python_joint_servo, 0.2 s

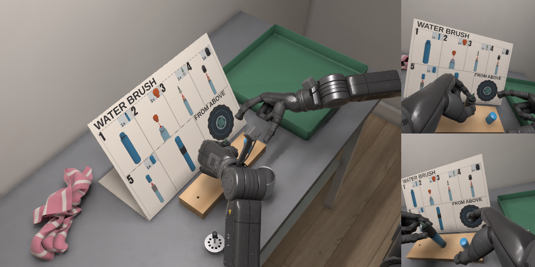R joints 30 63 -43 119 39 -34 92, 484 -185 110, 22 75 -62, 96 -28 0, 90, tips 15 -5 124, 23 100 126, 6 100 125, -10 40 66, -21 39 59. L joints 37 15 -46 111 16 -66 86, 499 -68 134, 15 -75 -65, -98 -19 -2, 10, tips 15 -29 124, 15 -64 125, 7 -44 63, -10 -43 56, -22 -41 51. Torso joints 283. Camera 132 521 1008, 39 -52 -76, -82 -58 -2
right.servo_j([0.524, 1.100, -0.753, 2.074, 0.684, -0.589, 1.605])
right.gripper.move(0.090)
right.move_thumb(0.015, -0.005, 0.124)
right.move_index(0.023, 0.100, 0.126)
right.move_middle(0.006, 0.100, 0.125)
right.move_ring(-0.010, 0.040, 0.066)
right.move_little(-0.021, 0.039, 0.059)
left.servo_j([0.649, 0.255, -0.795, 1.933, 0.286, -1.146, 1.496])
left.gripper.move(0.010)
left.move_thumb(0.015, -0.029, 0.124)
left.move_index(0.015, -0.064, 0.125)
left.move_middle(0.007, -0.044, 0.063)
left.move_ring(-0.010, -0.043, 0.056)
left.move_little(-0.022, -0.041, 0.051)
torso.move(0.283)

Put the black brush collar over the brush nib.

right.servo_j([0.783, 1.045, -0.902, 2.018, 0.926, -0.768, 1.303])
right.gripper.move(0.069)
right.move_thumb(0.015, 0.007, 0.124)
right.move_index(0.023, 0.089, 0.126)
right.move_middle(0.006, 0.088, 0.125)
right.move_ring(-0.010, 0.040, 0.065)
left.servo_j([0.648, 0.255, -0.796, 1.932, 0.286, -1.147, 1.496])
left.gripper.move(0.012)
left.move_index(0.015, -0.066, 0.125)
left.move_middle(0.007, -0.045, 0.063)
left.move_ring(-0.011, -0.042, 0.056)
left.move_little(-0.021, -0.041, 0.051)
